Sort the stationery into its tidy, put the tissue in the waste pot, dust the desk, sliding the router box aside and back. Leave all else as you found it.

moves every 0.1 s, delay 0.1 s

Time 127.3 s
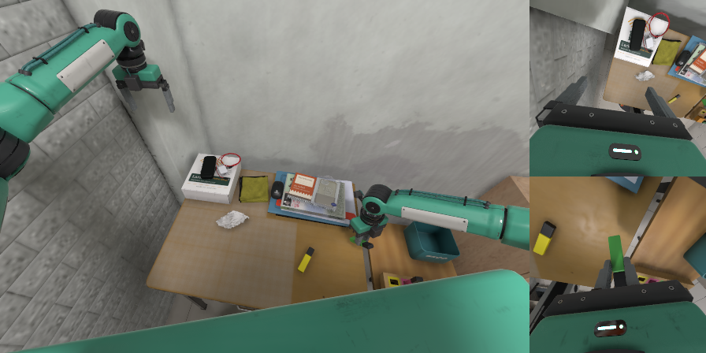C550 R595688328508597477595499531023e649587284 L414599399500600500600500495110e386559311 E492550

R551494480486511496500
R550494478486511496500
R547494477485511497500
R544494476485511498500
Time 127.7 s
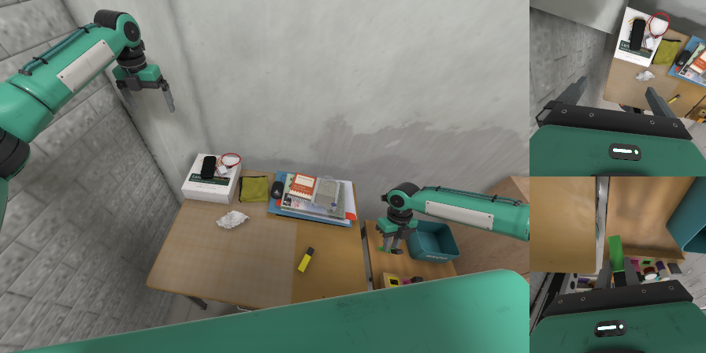C550 R619685318507588453599499513023e653581279 L414599399500600500600500495110e386559311 E492550

R538495474485510498500
R533495471485510499500
R527497469485511499500
R521498468485511500500
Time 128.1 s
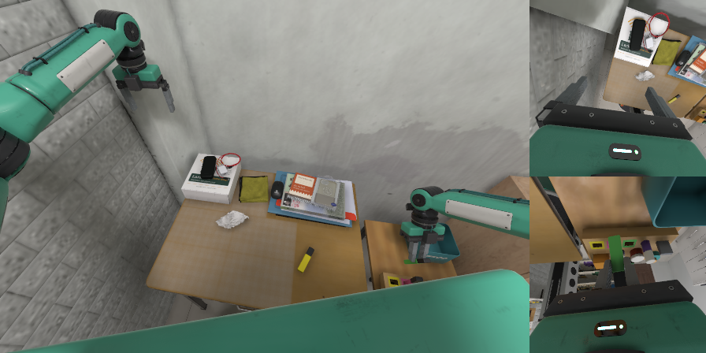C550 R632683308500578437600500500023e654580276 L414599399500600500600500495110e386559311 E492550

R512502468486510501500
R506505471488509501500
R501509480492506501500
R500510490496503500500
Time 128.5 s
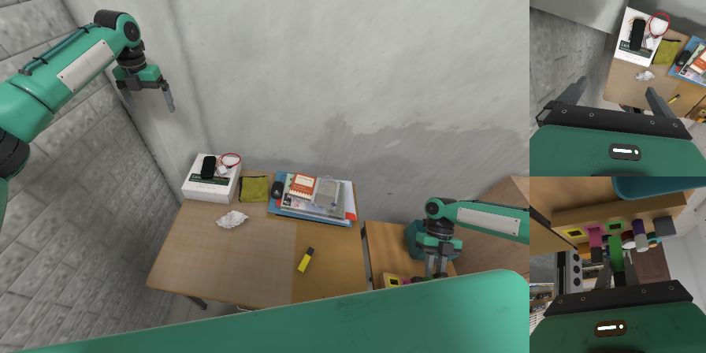C550 R637685296489564424599499486023e654582275 L414599399500600500600500495110e386559312 E492550

R499508497
R499506499e496505507
R499503499
R499501500500500500500
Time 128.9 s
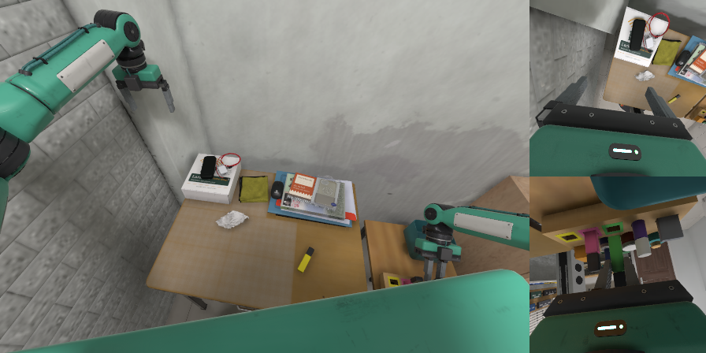C550 R637689295488562423599499484023e652584276 L414599399500600500600500495110e386559311 E492550

R499500499
hold
R500499499
hold
hold
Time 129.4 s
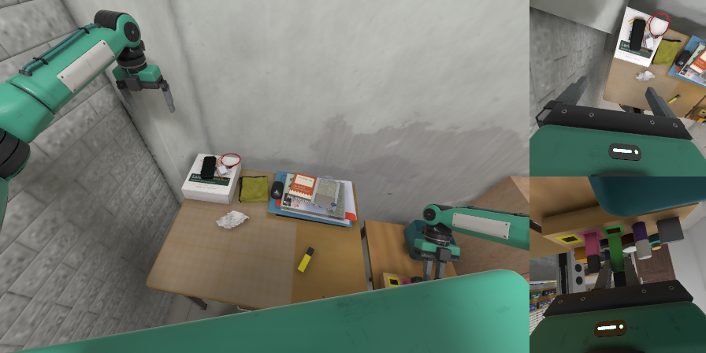C550 R637689295488562423599499484023e652585277 L414599399500600500600500495110e386559312 E492550

R501500502
R502502505501500499500
R501503504
R500503501
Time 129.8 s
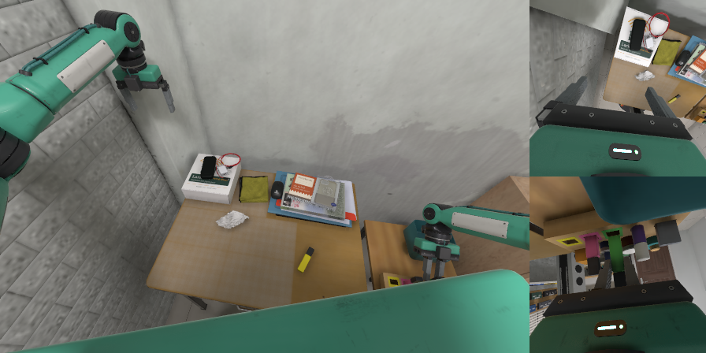C550 R638690297488563423599498484023e652586277 L414599399500600500600500495110e386559311 E492550

R500503499
R500504499
R499508499
R499511499
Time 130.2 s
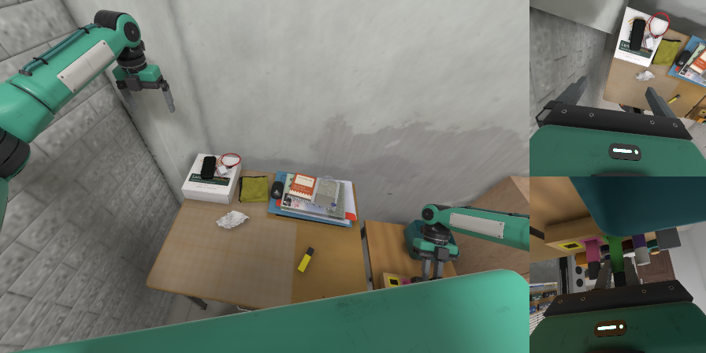C550 R638693297488563423599499484023e651588278 L414599399500600500600500495110e386559312 E492550

R500514499
R500512499
R500506499
R500501499501499499500
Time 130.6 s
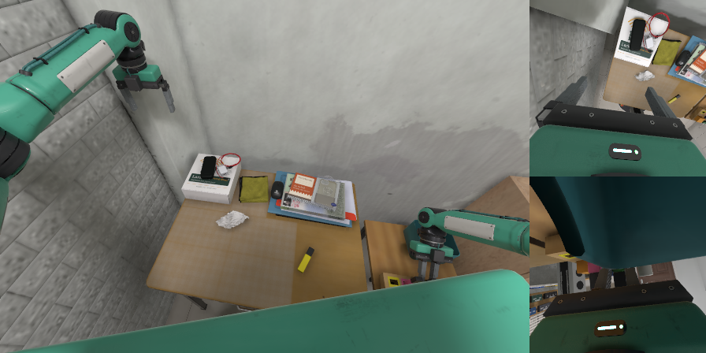C550 R638698297488563423599499484023e649592279 L414599399500600500600500495110e386559311 E492550

hold
hold
R500499499500500500510
R500499499500500500506
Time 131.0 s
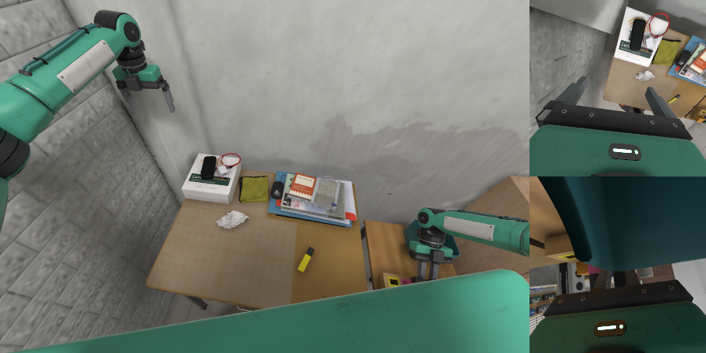C550 R638698297489563423599499484033e649591279 L414599399500600500600500495110e386559312 E492550

hold
hold
R499497500
R500491504
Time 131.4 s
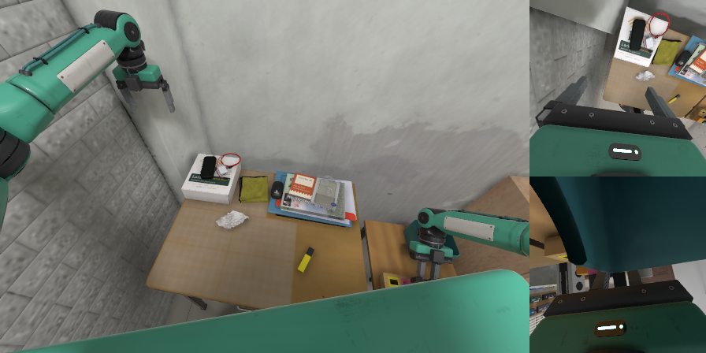C550 R638698297489563423599499485029e649591279 L414599399500600500600500495110e386559311 E492550

R501484509
R501479513
R498478515500501500500
R484483517501503500500
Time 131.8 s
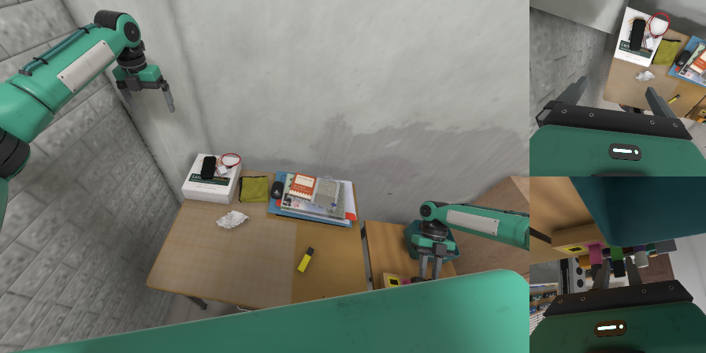C550 R638689303488563424599499483029e650588280 L414599399500600500600500495110e386559311 E492550

R467491518501505500505
R453497518501507500500
R447500517502507500504
R444501515502507500500e489511514
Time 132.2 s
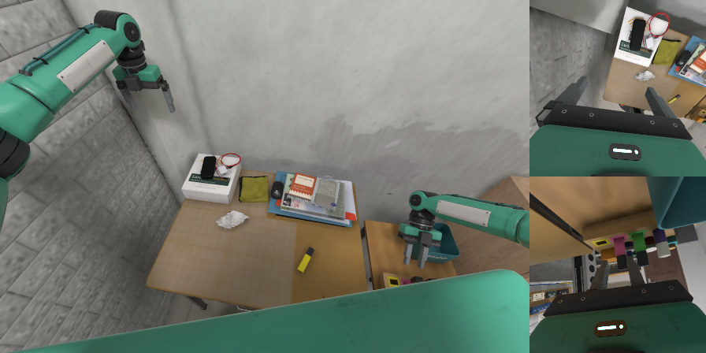C550 R621689310482565426597499476038e648591283 L414599399500600500600500495110e386559311 E492550

R443501514502507500504
R443502513502507500500
R443503511501507500504
R443503511501507500500
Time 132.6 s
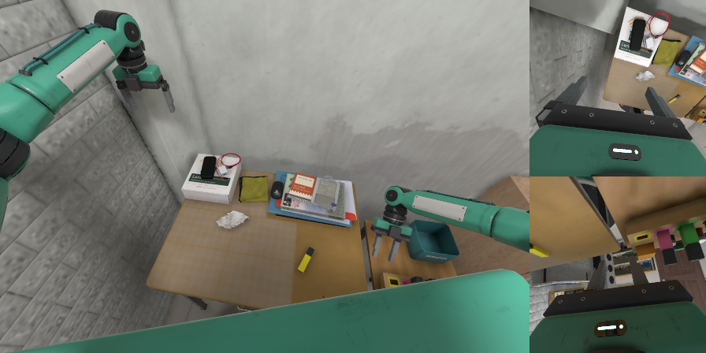C550 R598690316476567430594499466046e643596288 L414599399500600500600500495110e386559311 E492550

R443503512502507500500
R442504512502507500500
R443505511502507500500e479517517
R443505512502507500500
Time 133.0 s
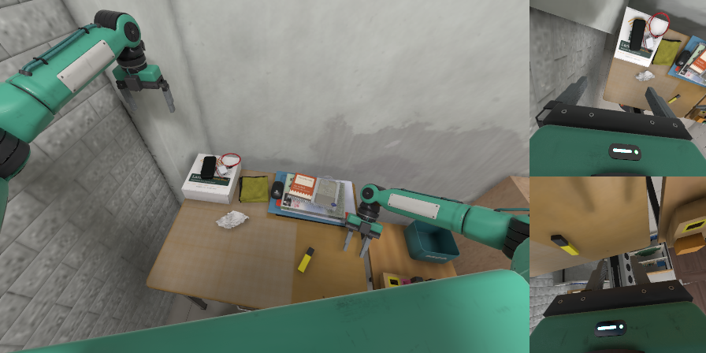C550 R574692321469568434590499457046e635603294 L414599399500600500600500495110e386559311 E492550

R444505513502507499500
R448506511502506499500
R453507509502506500500
R467507506501505500500
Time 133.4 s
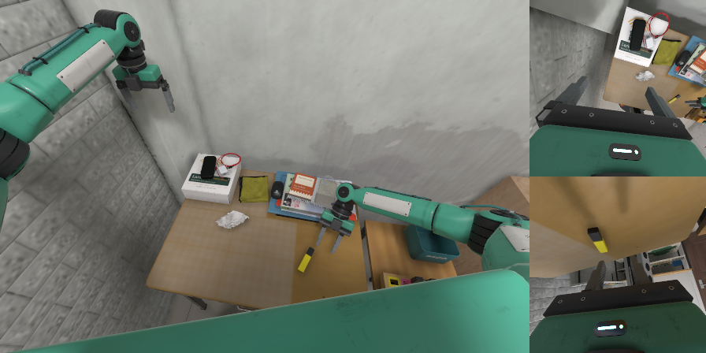C550 R551696327464570439586500449046e626610299 L414599399500600500600500495110e387559311 E492550

R478506503501503500500
R488505502
R494504500500501500500
R498503499500501500500
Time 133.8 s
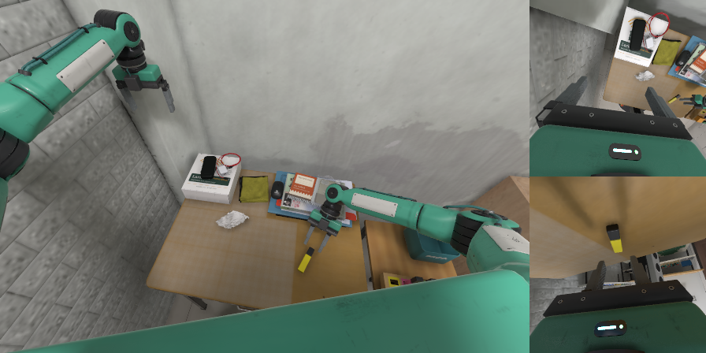C550 R546698328463571440585500447046e622613301 L414599399500600500600500495110e386559311 E492550

R499502499
hold
hold
hold
R499506496
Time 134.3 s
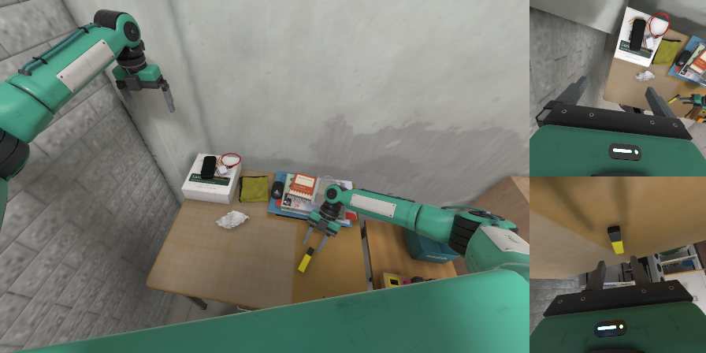C550 R546699328462571440584500446046e621614301 L414599399500600500600500495110e386559311 E492550

R498513493
R498517491
R498517493e493506501
R496517492
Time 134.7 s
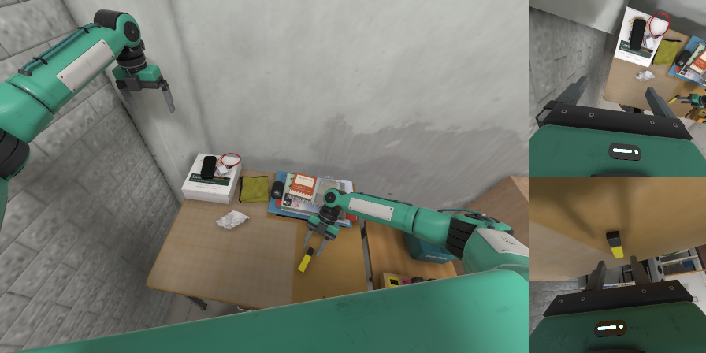C550 R545704325462571440584500446046e619616300 L414599399500600500600500495110e386559311 E492550

R496515494
R496514493
R497512494
R498507496
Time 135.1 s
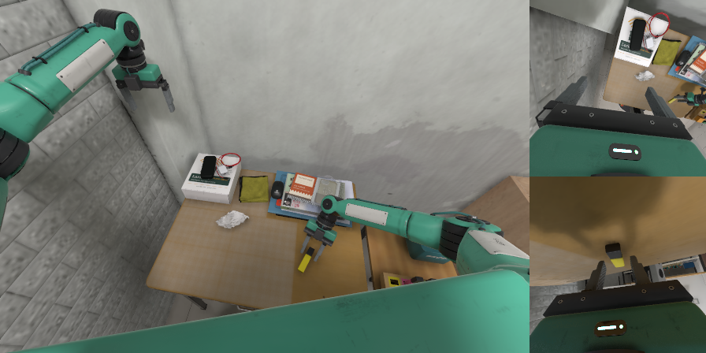C550 R544711323462571440584500446046e617619299 L414598399500600500600500495110e386558311 E492550

hold
hold
R500499499500501500468
hold
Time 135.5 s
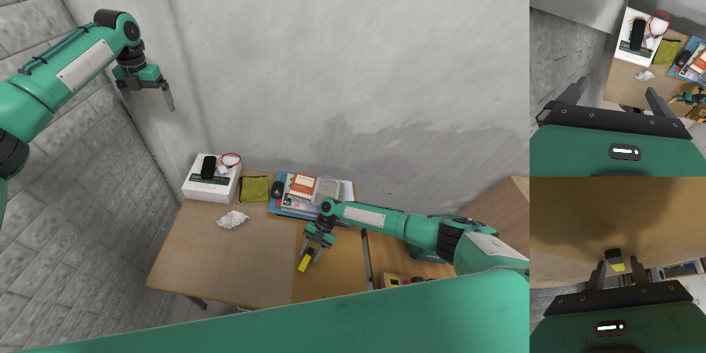C550 R543712322462571440584500446046e616620299 L414598399500600500600500495110e386558311 E492550

hold
hold
R500498499
R500493499
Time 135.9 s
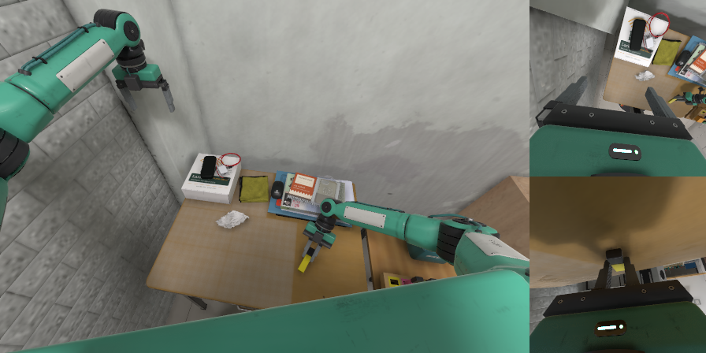C550 R543712322462571440584500446023e617620299 L414598399500600500600500495110e386558311 E492550

R500487500
R500480500
R500477499
R500479499
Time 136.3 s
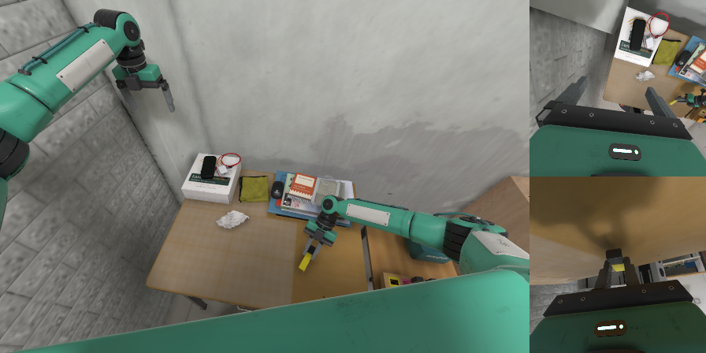C550 R544705323462571441584500446023e620616299 L414598399500600500600500495110e386558311 E492550

R499484498
R500491498
R500496499
hold
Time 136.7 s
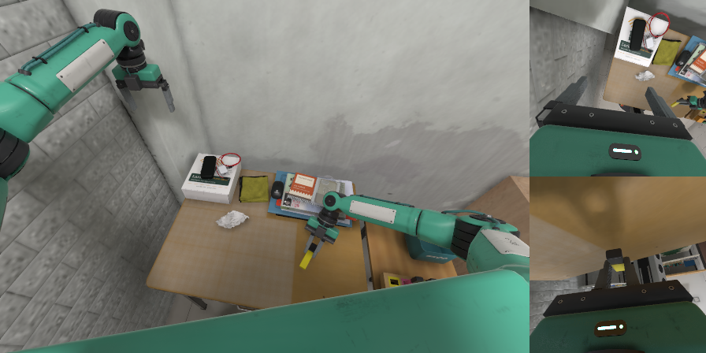C550 R544701322462571440584500446023e622615299 L414598399500600500600500495110e386558311 E492550

hold
hold
hold
R499499499
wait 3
R504495498504498497500
R510491496509497495500
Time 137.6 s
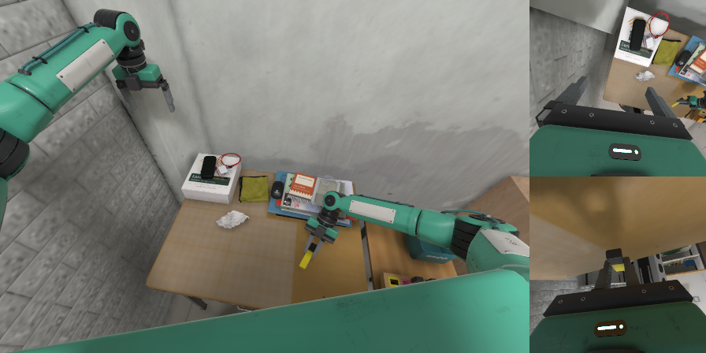C550 R543701322462571441584500446023e623614299 L414598399500600500600500495110e386558311 E492550

R518490494513496493500
R525491491514495491500
R529491490515495491500
R530492489516495491500e524476489
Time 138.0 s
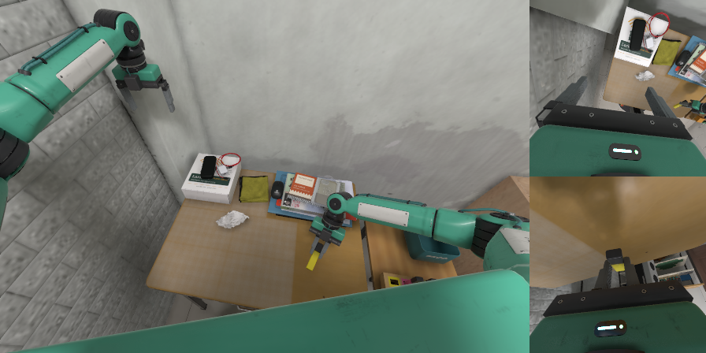C550 R552697320474585453587500452023e633606295 L414598399500600500600500495110e386558311 E492550

R531493489516495491500
R531493490516495491500
R531494489516495492500
R532493489516495492500
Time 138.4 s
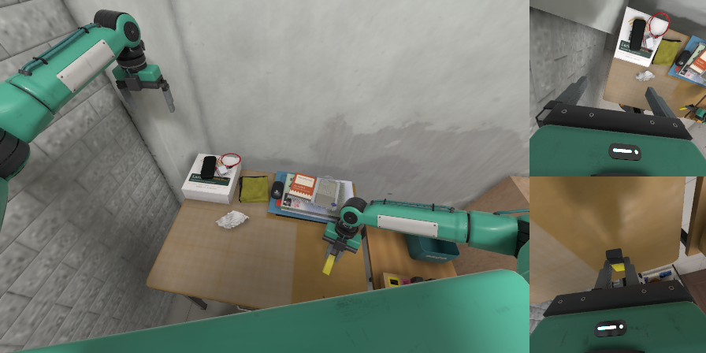C550 R565695316489596473591499458023e642596288 L414599399500600500600500495110e386559311 E492550

R531492489517495492500
R531492489517495492500
R531493489517495493500
R531493490517495493500
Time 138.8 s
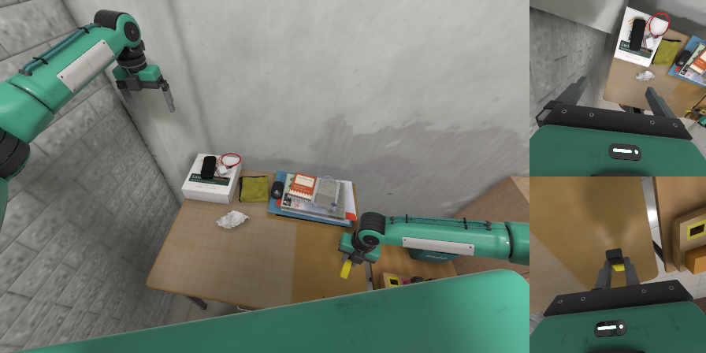C550 R578692312501600497593498465023e651588279 L414599399500600500600500495110e386559312 E492550

R531492490517495494500
R530492490517495494500
R530493490518495494500
R530493490518495494500
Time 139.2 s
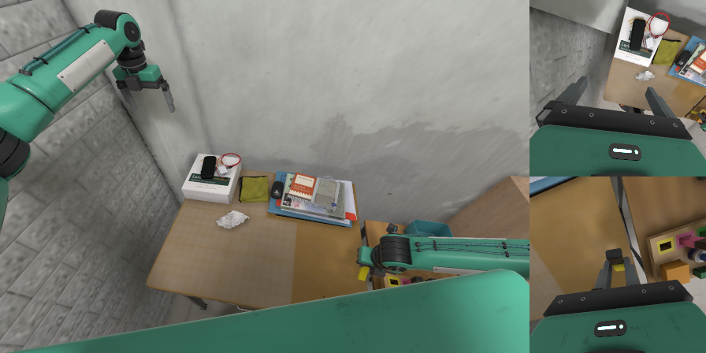C550 R591689308509597522596498471023e656579270 L414599400500600500600500495110e386559312 E492550

R531493490518495495500
R531493490518495495500
R530494489519495495500
R529495490519495496500
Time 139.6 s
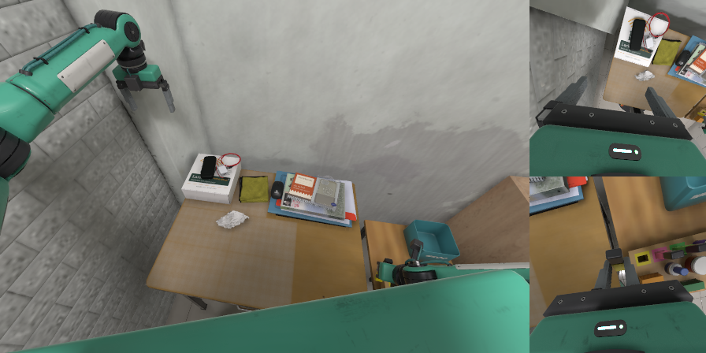C550 R604686304513588546597497478023e659571263 L414599400500600500600500495110e386559312 E492550

R527497491518496496500
R523499492516496497500
R515503494512497498500
R507507496507498499500
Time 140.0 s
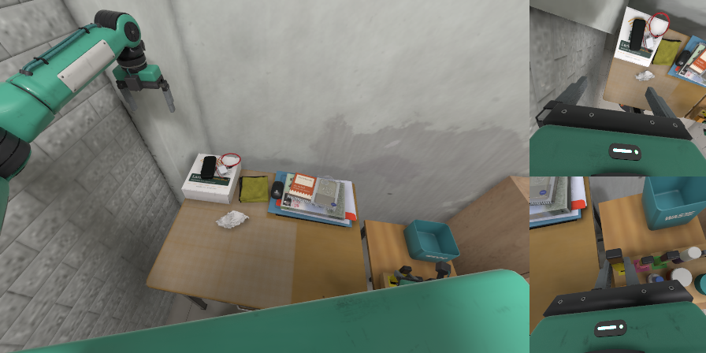C550 R615686301513573567599497483023e660570261 L414599400500600500600500495110e386559312 E492550

R501508498
R500506499
R500504500
hold
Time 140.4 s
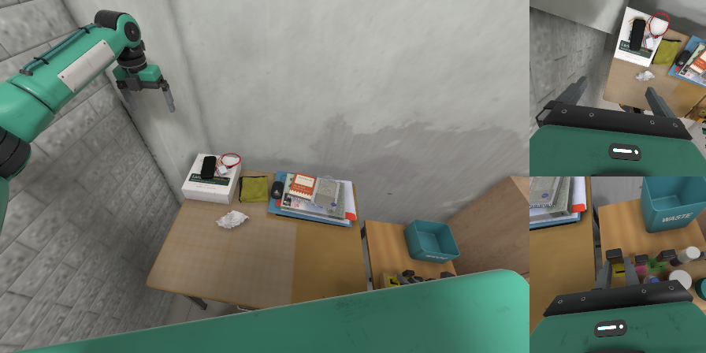C550 R616689301513570570599498484023e659573261 L414599400500600500600500495110e386559312 E492550

R499500499
hold
hold
R498501497
R497503496500500501500
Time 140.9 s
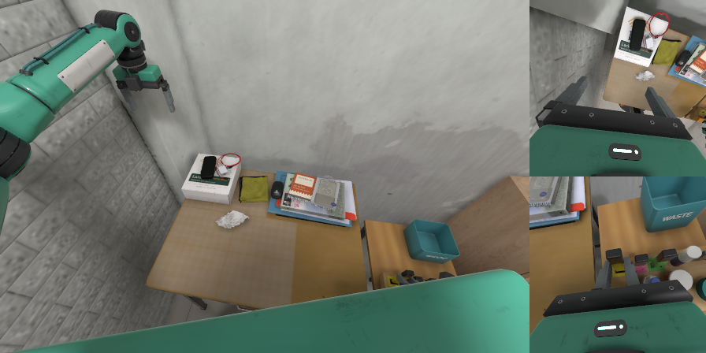C550 R616689301513570570599498484023e659573261 L414599400500600500600500495110e386559312 E492550

R497504496
R499504498
R500504499
R500505499
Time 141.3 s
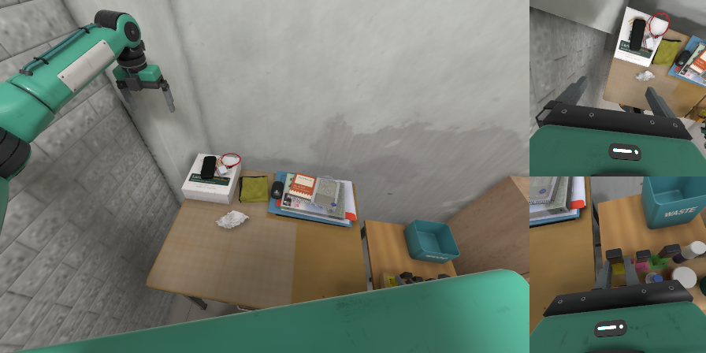C550 R615691300512570570599499484023e659575261 L414599400500600500600500495110e386559312 E492550

R499508498
R499511498
R499512498e496512505
R500511498
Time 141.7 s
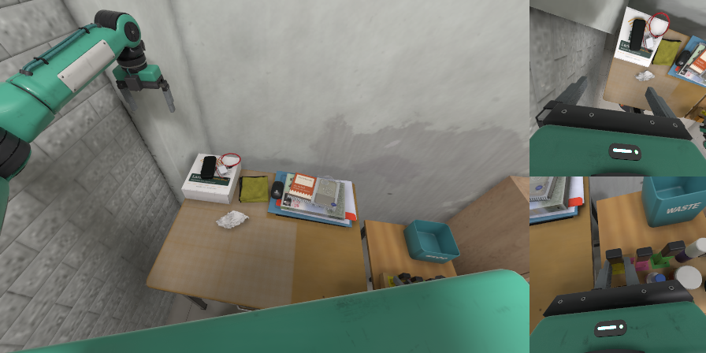C550 R615696300512570570599499484023e658579262 L414599400500600500600500495110e386559312 E492550

hold
R499501498
hold
hold
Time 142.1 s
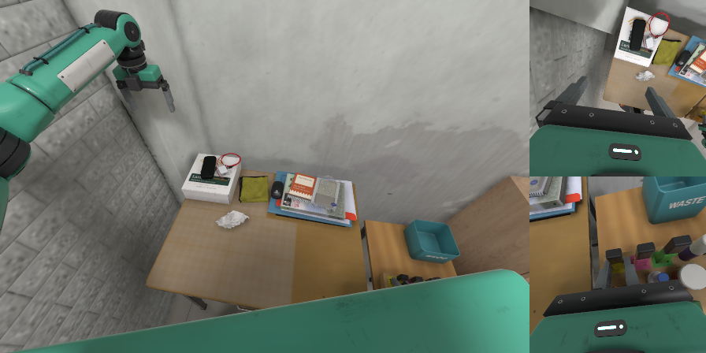C550 R615698300512570570599498484023e658581263 L414599400500600500600500495110e387559312 E492550

R499501498499500501510
R499501498499500501506
R500500499500500500500
R500498500
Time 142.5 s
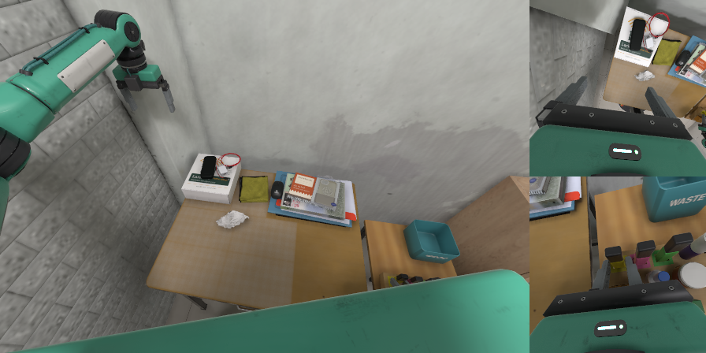C550 R615698300512570570599499484029e657581263 L414599400500600500600500495110e386559312 E492550

R499494497
R498487493
R498480488
R497477486
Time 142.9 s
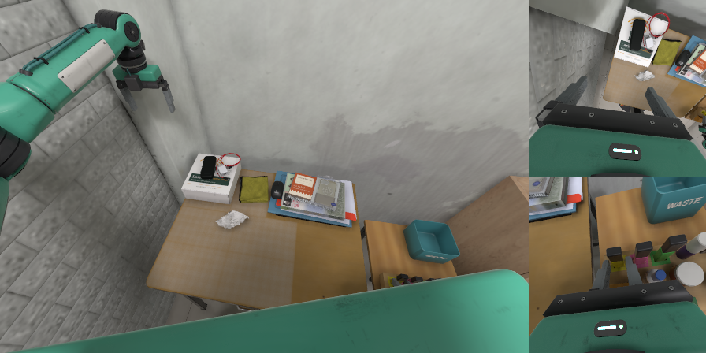C550 R615694297512570570599499484029e658577262 L414599400500600500600500495110e386559312 E492550

R490479487498503500500
R475486491494508501500
R461492499492511502507
R451496506492512503500
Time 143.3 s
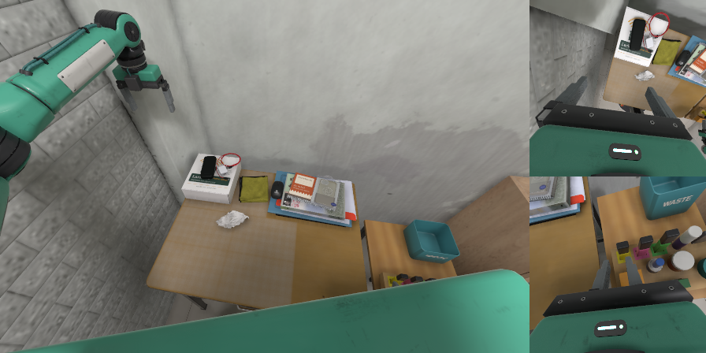C550 R603687295518576562596499473036e658577262 L414599400500600500600500495110e386559312 E492550

R446499512492512503511
R446499516492512503500e480545521
R448499519492511503509e476544525
R448499521493510503500e472544526
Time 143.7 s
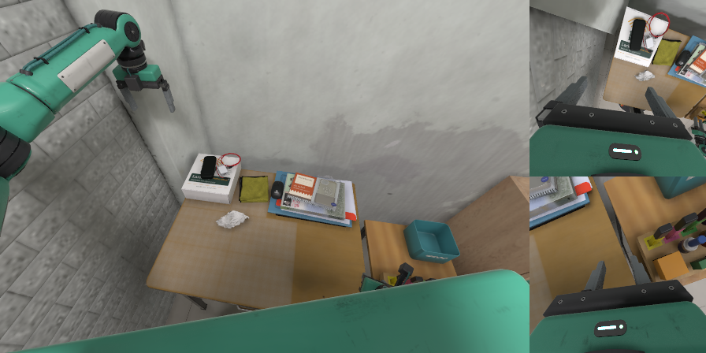C550 R581688302524584549590499457056e651595270 L414599400500600500600500495110e387559312 E492550

R448500523493510503510e468544526
R449499524494510504500e465541527
R449499526494510504509e462537528
R450499527494510504500e460534528
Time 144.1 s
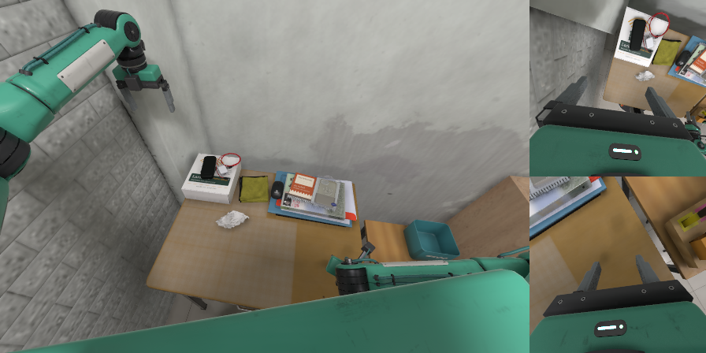C550 R560688313526589537583499444075e637613280 L414599400500600500600500495110e387559312 E492550

R450499527494509504509e458531527
R451500526495509504500e457528525
R451499527495509505509e455524524
R451499527495510505500e454521523
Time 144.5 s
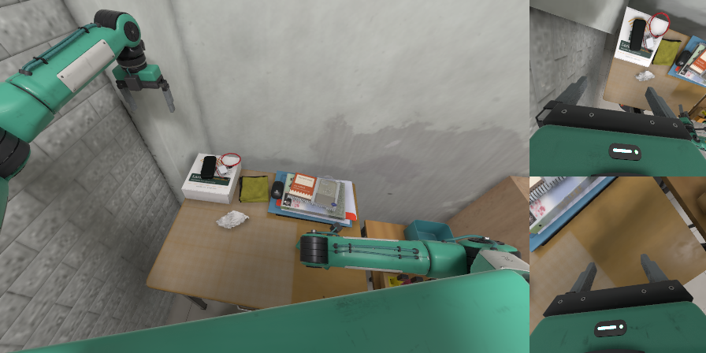C550 R542688323525593528576499435093e619624291 L414599399500600500600500495110e387559312 E492550

R450500527495510505507e452519522
R449500527496509505500e450516521
R450500527496509505500e451513519
R450500526496510506500e451510517
